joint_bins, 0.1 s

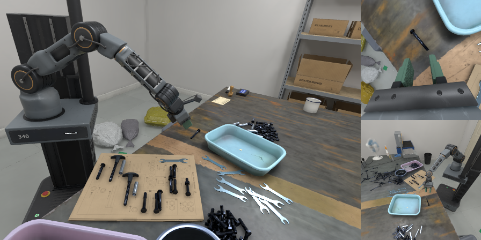R joints -68 50 80 51 36 109, 213 602 99, -28 52 -80, 95 23 -18, 36. Torso joints 464. Camera 998 359 540, -85 24 -46, 24 97 6

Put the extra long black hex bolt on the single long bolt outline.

125 135 114 120 136 126 97 128
